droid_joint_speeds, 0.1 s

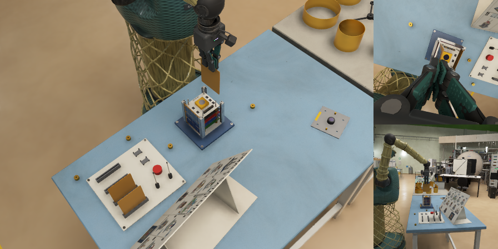R joints 162 19 24 116 -30 -58 24, 608 -150 1178, 0 -1 -100, 21 -98 1, 2. Torso joints 634. Base. Camera 1339 -561 2056, -53 22 -82, 49 87 -8

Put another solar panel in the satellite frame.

[-0.08, -0.05, -0.01, 0.10, -0.07, 0.18, 0.10, 1.00, 0.002, 0.000, 0.000, 0.00]
